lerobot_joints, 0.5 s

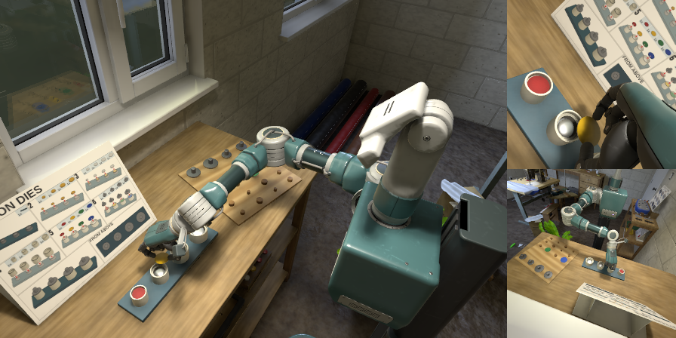R joints 80 17 -91 99 -134 72 -111, 546 113 75, 0 0 -100, 94 33 0, 20, tips 17 22 107, 17 70 108, 6 45 64, -10 42 57, -21 41 52. Torso joints 644. Base. Camera 118 525 889, 30 -70 -65, -90 -44 6
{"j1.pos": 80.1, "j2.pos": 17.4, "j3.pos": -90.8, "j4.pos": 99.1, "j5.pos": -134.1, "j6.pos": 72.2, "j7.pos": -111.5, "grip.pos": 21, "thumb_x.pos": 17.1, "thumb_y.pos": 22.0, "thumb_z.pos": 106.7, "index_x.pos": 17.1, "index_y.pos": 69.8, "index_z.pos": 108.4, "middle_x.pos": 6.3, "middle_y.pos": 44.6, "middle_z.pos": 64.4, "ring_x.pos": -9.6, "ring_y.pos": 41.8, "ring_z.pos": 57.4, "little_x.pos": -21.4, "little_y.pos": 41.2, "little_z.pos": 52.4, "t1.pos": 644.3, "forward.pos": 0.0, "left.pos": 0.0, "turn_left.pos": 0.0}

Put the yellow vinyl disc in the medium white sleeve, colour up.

{"j1.pos": 79.6, "j2.pos": 15.2, "j3.pos": -90.9, "j4.pos": 97.1, "j5.pos": -134.3, "j6.pos": 70.7, "j7.pos": -112.1, "grip.pos": 6, "thumb_x.pos": 17.2, "thumb_y.pos": 24.6, "thumb_z.pos": 105.4, "index_x.pos": 17.9, "index_y.pos": 64.5, "index_z.pos": 106.6, "middle_x.pos": 6.3, "middle_y.pos": 44.6, "middle_z.pos": 64.4, "ring_x.pos": -9.7, "ring_y.pos": 41.9, "ring_z.pos": 57.1, "little_x.pos": -20.7, "little_y.pos": 40.4, "little_z.pos": 53.1, "t1.pos": 644.3, "forward.pos": 0.0, "left.pos": 0.0, "turn_left.pos": 0.0}
